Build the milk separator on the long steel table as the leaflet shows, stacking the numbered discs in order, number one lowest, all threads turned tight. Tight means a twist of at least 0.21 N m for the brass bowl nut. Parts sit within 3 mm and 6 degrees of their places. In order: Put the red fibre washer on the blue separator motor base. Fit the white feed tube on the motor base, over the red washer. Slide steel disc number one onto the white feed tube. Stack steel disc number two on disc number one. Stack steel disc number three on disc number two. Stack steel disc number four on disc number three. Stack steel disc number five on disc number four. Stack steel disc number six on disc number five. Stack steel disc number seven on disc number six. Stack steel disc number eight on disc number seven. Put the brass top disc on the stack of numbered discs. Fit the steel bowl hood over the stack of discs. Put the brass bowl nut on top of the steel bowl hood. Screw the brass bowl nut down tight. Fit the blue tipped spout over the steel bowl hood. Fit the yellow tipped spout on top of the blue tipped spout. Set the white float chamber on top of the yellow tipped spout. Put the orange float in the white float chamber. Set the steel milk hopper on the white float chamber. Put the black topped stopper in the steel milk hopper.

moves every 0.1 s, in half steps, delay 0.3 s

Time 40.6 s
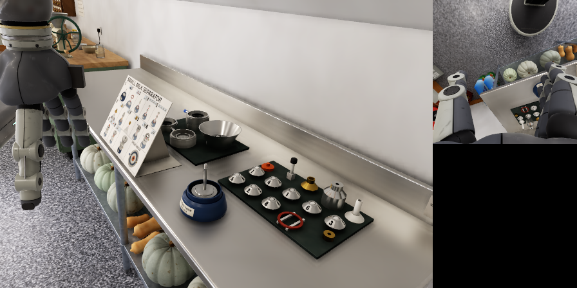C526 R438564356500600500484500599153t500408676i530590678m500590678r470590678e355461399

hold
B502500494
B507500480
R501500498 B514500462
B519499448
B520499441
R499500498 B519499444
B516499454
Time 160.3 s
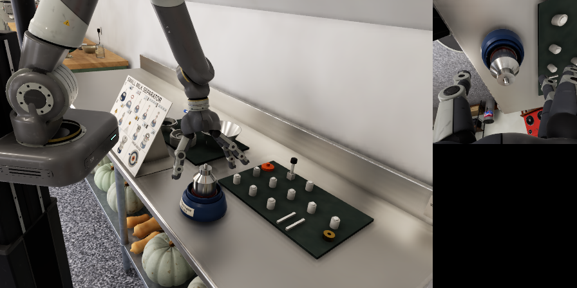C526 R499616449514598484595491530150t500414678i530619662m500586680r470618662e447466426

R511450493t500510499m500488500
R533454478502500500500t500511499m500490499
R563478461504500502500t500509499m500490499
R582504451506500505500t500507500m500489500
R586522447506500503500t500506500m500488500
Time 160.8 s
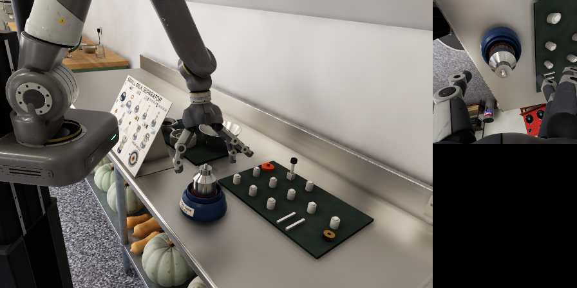C526 R500611448515598484595491530140t500416677i530620661m500580679r470624657e443464424

R584528447506500503500t500506500m500488500
R584528449t500507500m500488500
R586530453504500500500t500508500m500488500e565540461
R587530460506500501500t500508500m500488500e563544459
R591528462506500501500t500509500m500488500
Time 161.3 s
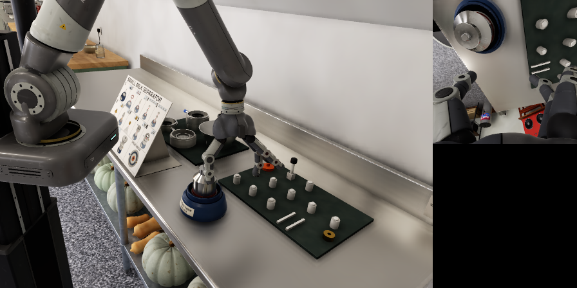C526 R523613434511599489595493530111t500428676i530620661m500562678r470624657e454469417

R592528466506500501500t500509500m500488500
R594530472506500501500t500510500m500488500
R595530479506500501500t500510500m500488500
R595530483504500500500t500510500m500495500
R596528487504500500500t500509500m500495500
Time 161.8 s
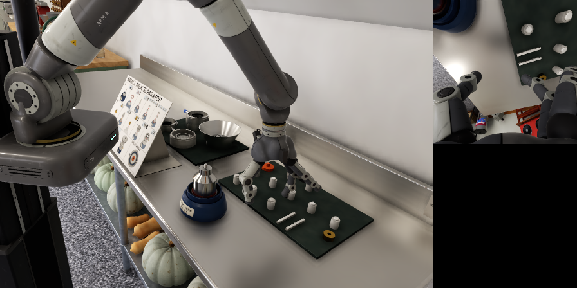C526 R547621424508599494595494530082t500439676i530620661m500544678r470624657e472482407

R594528490504500500500t500511500m500496500
R591528492504500500500t500512500
R583524493504500500500t500512500
R571520494504500498500t500502499m500496499
R553520496504500498500t500510497i500502498m500482495r500498502
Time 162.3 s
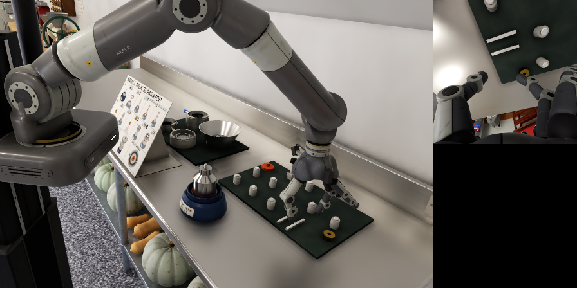C526 R574629420506600498595495529058t500453676i530620661m500534678r470624657e489502402

R538522498t500505500i500504496m500500501r500500499
R522520498t500511498i500503498m500489497r500499501
R508516499t500501501i500505496m500509502r500502498
R502508500r500504496
R500504500i500503497r500503497
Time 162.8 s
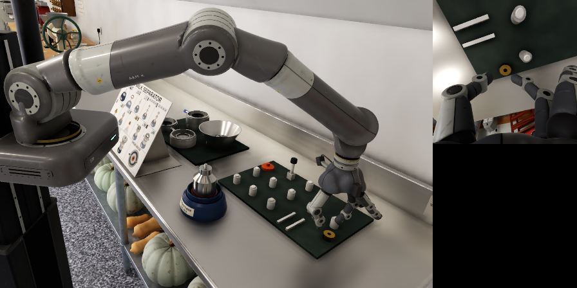C526 R589635419505600502596495529038t500465675i530619662m500525677r470622659e498521403

Rr500503497
Ri500502498r500504496
Ri500504497
hold
Ri500502498
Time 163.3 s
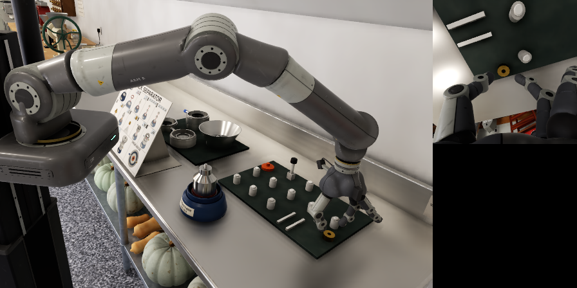C526 R590637418505600501596495529043t500465676i530622660m500532678r470622660e499523404

hold
hold
R498518500
R498540500
R500544498
R500532500
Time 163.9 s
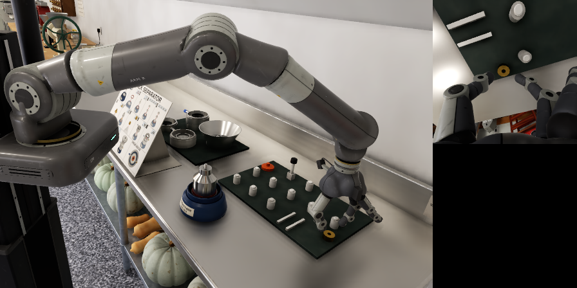C526 R590637418505600501596495529043t500465676i530625657m500532678r470622660e499523403

R498516500
R500504500
hold
hold
Rt500502500m500498500r500503497
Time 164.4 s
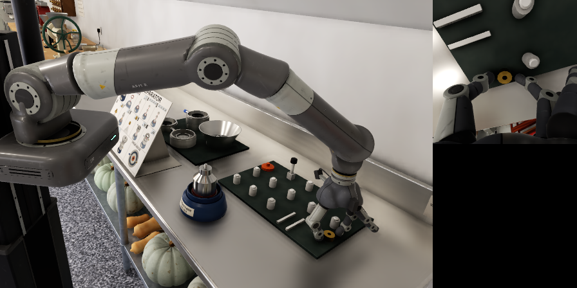C526 R590646418505600501596495529043t500465676i530625657m500532678r470622660e501528404

Rt500511500m500490500
Rt500502500m500497500r500502498
Rt500507499i500495504m500491498r500500499
Rt500512497i500493506m500485495r500497503
Rt500513496i500493506m500483494r500494505
Rt500512497i500492506m500486496r500493505
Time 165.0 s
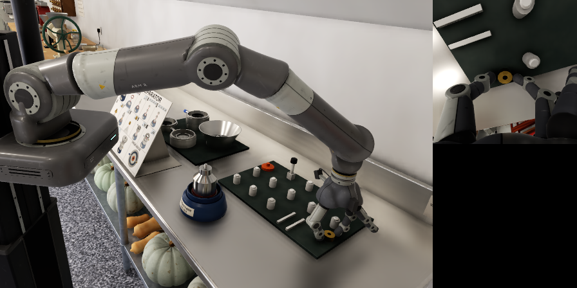C526 R589646418505600501596495529034t500469676i530625657m500526678r470621660e501528404

Ri500492506r500493505
R500498500i500492506r500494504
R494478503500496500500t500511497i500492505m500486495r500494504
R485450506500490500500i500492505m500485495r500494504e485458486
R458438513500474500500i500492505r500495503
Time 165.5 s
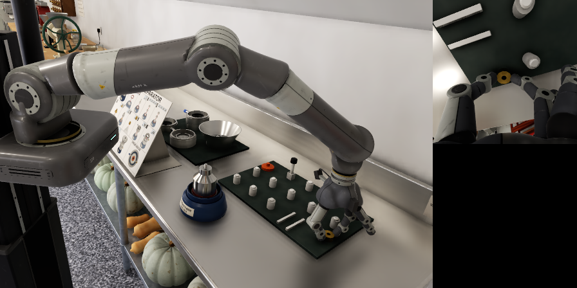C526 R589646418505600501596495529026t500472675i530614665m500522677r470612668e501529404

R427446522500456500500i500492505
R410452530500446500500
R408454532500442502500i500497501r500497501
R410456530500442502500
R410458528502444502500i500499500r500496502
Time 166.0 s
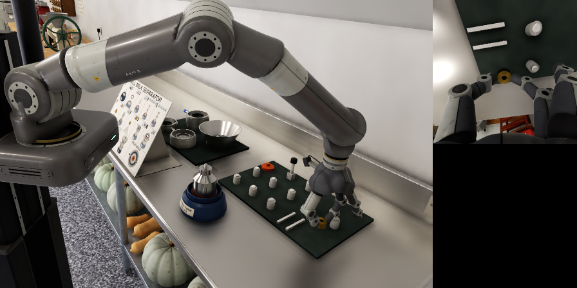C526 R583636421505600502590495543026t500473675i530604672m500522677r470605672e495514400

R408456530502444502500i500497501r500495502
R410456530500444502500
R410456530500444502500i500496502r500496502
R410456530500444502500
R410456530500444502500
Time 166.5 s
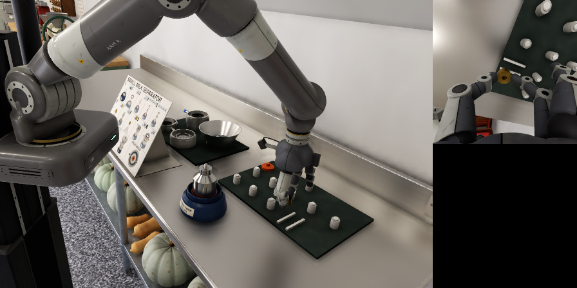C526 R555623430504600505550494586026t500473675i530598675m500522677r470600674e481493395

R410456530500442504500e449460490
R410458532500442504500e447464490
R412458530500444502500
R412456530500446502500
R414458531502446502500
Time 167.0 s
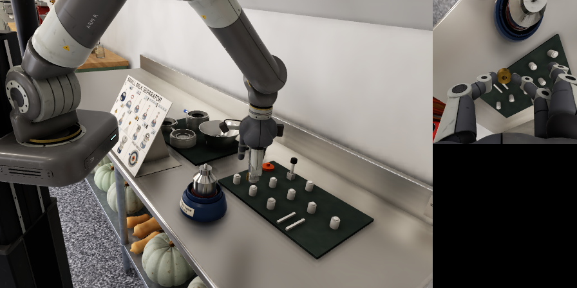C526 R530611438501600505498495600026t500473675i530595677m500522677r470596676e465479393

R422470527502450504500
R433484523500458504500
R454506519500470502500
R475526511502484502500
R489530505502494502500
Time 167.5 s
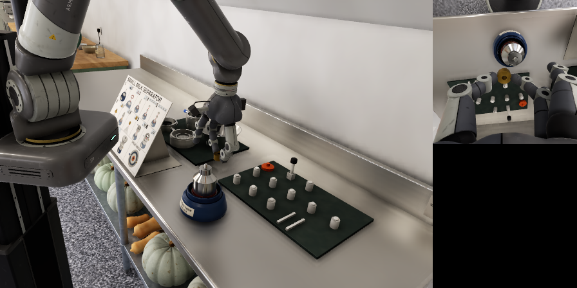C526 R507600446498600504449495586026t500473675i530595677m500522677r470596676e449469394

R498522500
R498510500
R498502500500500500500
R500500500
hold
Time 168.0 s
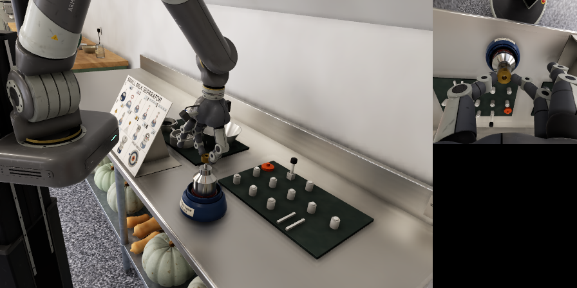C526 R500605449497600504437495577026t500473675i530594677m500522677r470596676e450469394

hold
hold
hold
R500502502
R500508502498500500500
R500516502
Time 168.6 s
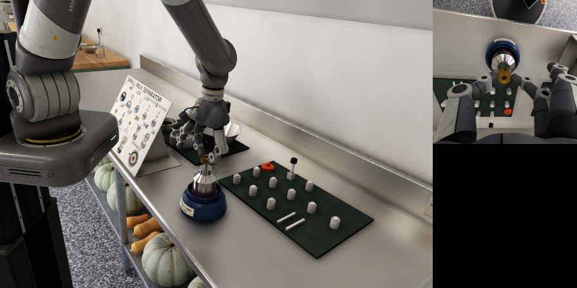C526 R500606449497600504437495577026t500473675i530594677m500522677r470596676e451470394

R500520502
R500514500
hold
hold
hold
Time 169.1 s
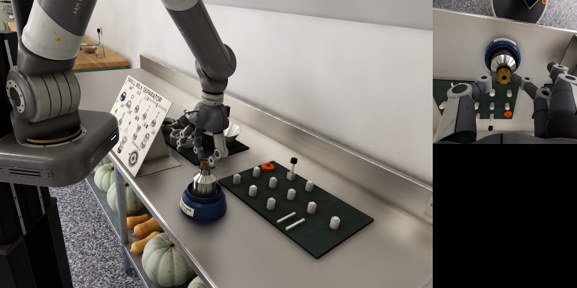C526 R500609449496600503437495577026t500473675i530594677m500522677r470596676e453471395

R500500498500528500500
R500500498500560500500
R500498498500584500500
R498500498500600500500
R498500498500604500500
R498498498500602500500
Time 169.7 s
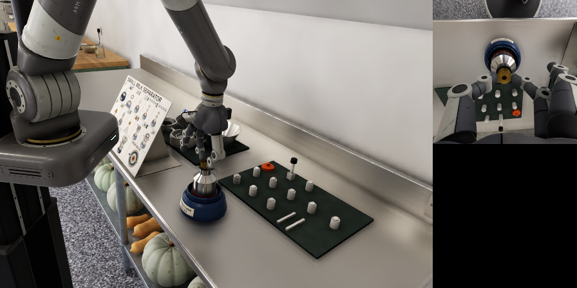C526 R500610449497600504449495586026t500473675i530594677m500522677r470596676e453470397

R498500498500602500500
R498500500500602500500
R498498500500600500500
R498500500500598500500
R498500500500598500500e493494523
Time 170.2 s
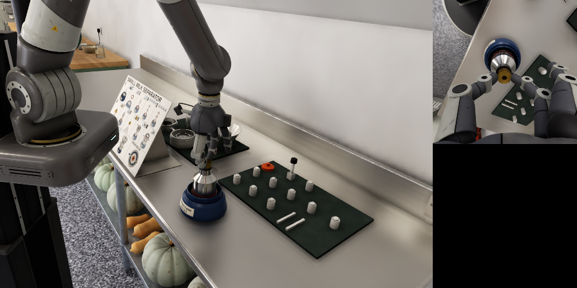C526 R500610449502600505548495587026t500473675i530594677m500522677r470596676e446466407

R498500500500598502500
R498500500500596502500
R498498502498596500500
R498500502498596500500
R498500502500598500500
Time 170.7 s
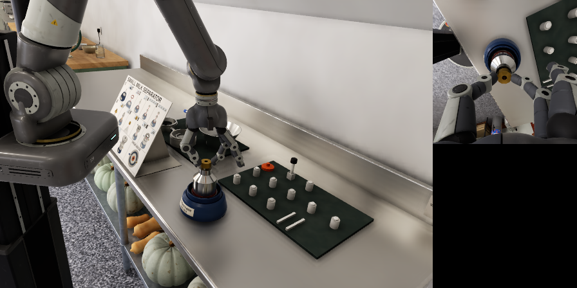C526 R500610449505600502599495511026t500473675i530594677m500522677r470596676e444464415

R498500502500600500500
R498500502500602500500t500509497m500484494r500499500
R500500502500606500500
R500500502500606500500
R500500502500606500500
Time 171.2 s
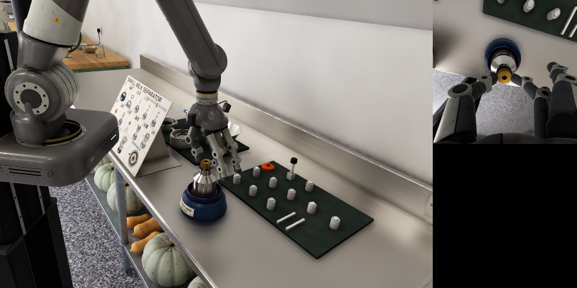C526 R499610449504600497567495426026t500473675i530594677m500522677r470596676e443463422

R500500502500608500500e503504510
R500500502500608500500
R500498502500610500500
R502500502498612500500
R502500500498602500500
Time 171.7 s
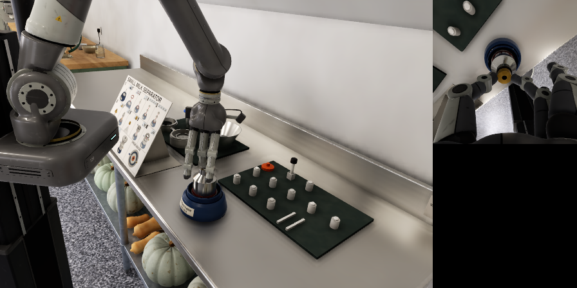C526 R499610449499600495472495404026t500473675i530594677m500522677r470595676e443464426

R502498500500568500500
R500500500500538500500
R500500500500528500500e494500515
R500500500500526500500e488500531
R500500500500522500500e488502535
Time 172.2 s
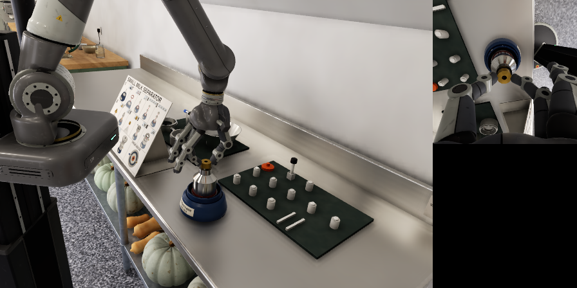C526 R499610449495600498407495465026t500473675i530594677m500522677r470595676e443465430

R500500500500512500500
hold
hold
R500498500500496500500t500509498m500485495
R500500500500494500500t500504499m500493498e495500508
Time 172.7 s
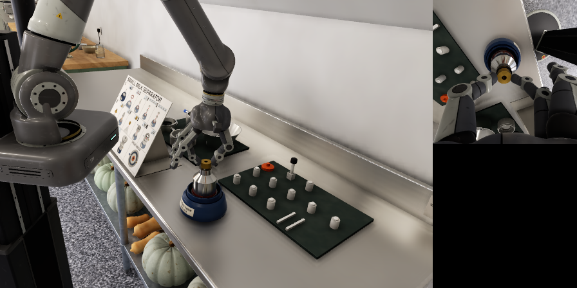C526 R499610449495600499401495485026t500473675i530594677m500522677r470595676e441465435

R500500500500486500500t500499500m500501500e494500513
R500500500500476500500t500498500m500502500
R500500500500460498500t500497500m500503500
R500502498502440496500
R498502498502418496500
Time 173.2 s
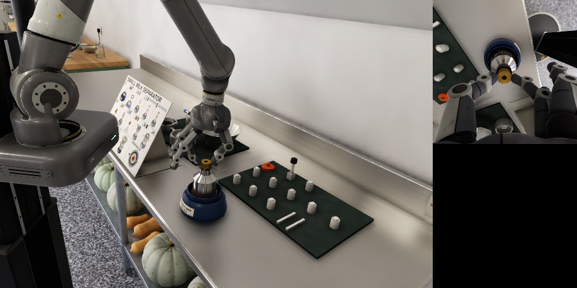C526 R499610449495600498402495480027t500472676i530594677m500523677r470595676e440465437

R498502498502402498500
R500500500502396498500i500511494m500502500r500511494
R502500500504396498500i500517491m500503501r500519489
R500500498504400500500t500499500i500519489r500520488
R500500498504402500500i500516489r500517489
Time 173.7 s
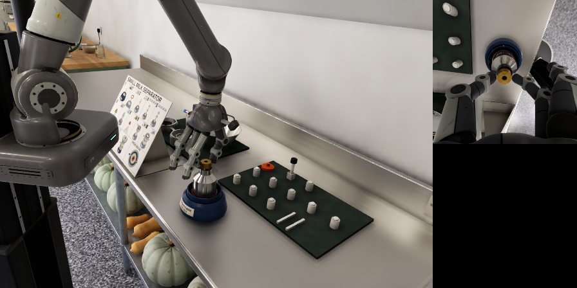C526 R499610449498600498434497425033t500469676i530594677m500526677r470595676e440464434

R500500500502400500500i500512491m500501500r500511492
R500500500500400500500i500510492m500501500r500508494
R500500500500398500500r500505496
R500500498502398500500i500504497m500501500r500503497
R500500498502398500500
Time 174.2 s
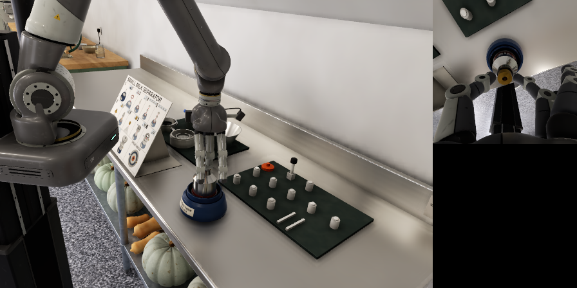C526 R500610449500600500516500401036t500469676i530616664m500528678r470618663e441464429

R500500500500398500500i500501499r500501499
R500500502500398500500r500505496
R500500500500398500500i500502498r500505496
R500500498500398500500
R500500500500396500500
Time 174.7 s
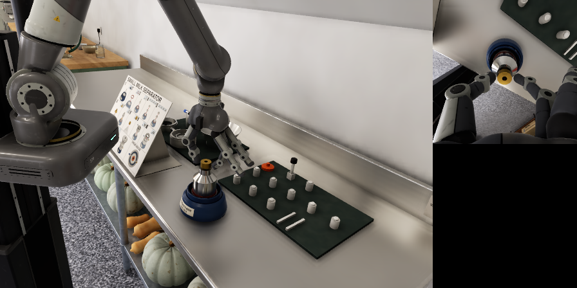C526 R500610449500600500595500468038t500469676i530623658m500529678r470620661e443464424

R500500500500394500500
R500500500500392500500
R498500500500392500500
R498500500500394500500
R500500500500394502500
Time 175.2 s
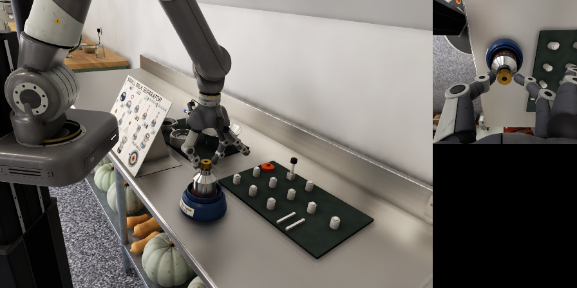C526 R500610449500600500578500563038t500469676i530623659m500529678r470624658e445464420

R500500500500392502500
R500500500500392500500
R500500500500394498500
R498500500500400500500
R500500500500416500500
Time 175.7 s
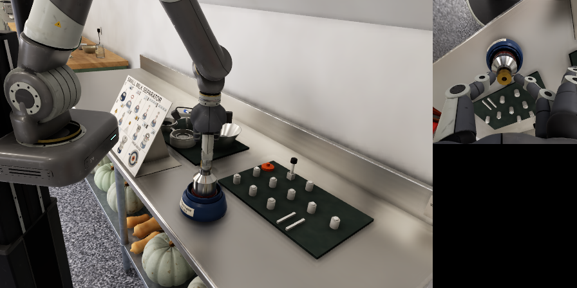C526 R499610449500600500496500600038t500469676i530623659m500529678r470624658e447465415

R502500498500442500500
R498500500500472500500
hold
R500500500
hold
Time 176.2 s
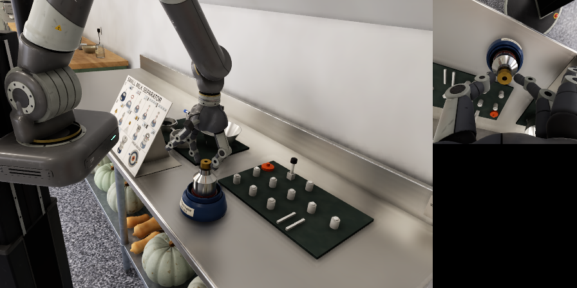C526 R499610449500600500418500558038t500469676i530623659m500529678r470624658e449466409

hold
Rt500502500i500502498m500497500r500501499
Rt500505500m500495500
Rm500495500
Rt500505500m500495500
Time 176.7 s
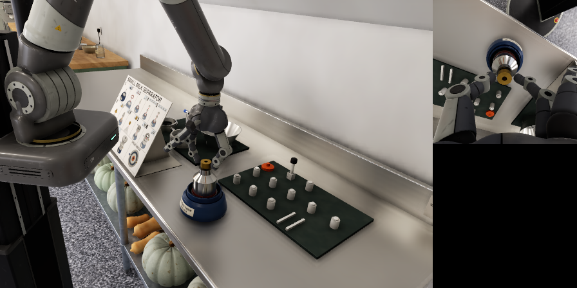C526 R499610449500600500415500552038t500469676i530623659m500529678r470623658e449466409

Rt500501500m500498500
Rt500504499i500501499m500493498r500500499
Rt500508497i500497502m500486495r500496503
Rt500511496i500493506m500483494r500493506
Ri500492506m500485494r500493505
R500500500500522500500t500512496i500494504m500483494r500495504
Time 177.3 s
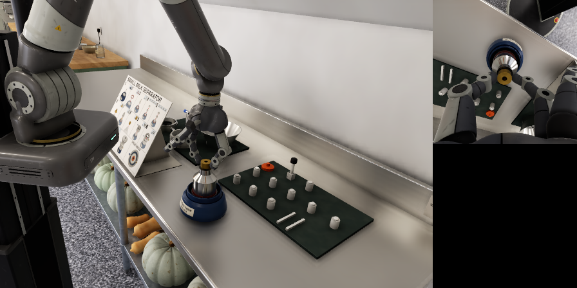C526 R499610449500600500415500552030t500472676i530622660m500525678r470623659e449466409

R500500500500552500500i500495503r500495503
R500498500500578500500i500493504r500494504
R500498500500596500500i500492505
R500500500500606500500i500492505r500494503
R500500500500608500500i500493504
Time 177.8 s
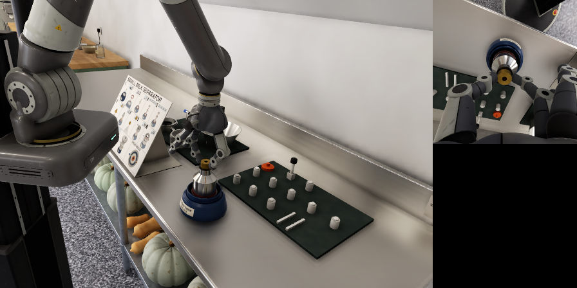C526 R499611449500600500426500567026t500473675i530610668m500523677r470611668e449466411

R500498500500606500500i500496502r500496502
R500498500500606500500r500494503
R498500500500606500500i500498501r500494503
R498500500500606500500
R500500500500606500500i500498501r500496501
